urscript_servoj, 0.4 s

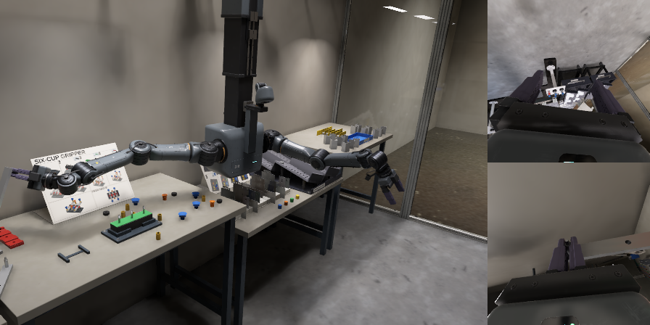R joints 69 113 -92 41 -13 -63 55, -140 -1066 1117, -70 -70 18, 21 -43 -88, 10. L joints 78 8 -22 37 -17 -87 20, 807 307 978, 43 36 -83, -9 93 36, 94. Torso joints 252. Base. Camera 1464 -1425 1658, -67 68 -31, 70 71 5
servoj([1.1988, 1.9808, -1.6082, 0.7173, -0.2194, -1.0908, 0.9573]) # right
rq_move(227) # right
servoj([1.3585, 0.1404, -0.3878, 0.6493, -0.3040, -1.5248, 0.3553]) # left
rq_move(0) # left
set_torso([0.252])
set_base([0.000, 0.000, 0.0000])

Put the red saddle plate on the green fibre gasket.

servoj([1.2984, 1.9265, -1.7579, 0.6320, -0.1996, -1.1061, 1.0470]) # right
rq_move(254) # right
servoj([1.3565, 0.1396, -0.3877, 0.6520, -0.3038, -1.5264, 0.3568]) # left
set_base([0.000, 0.000, 0.0001])
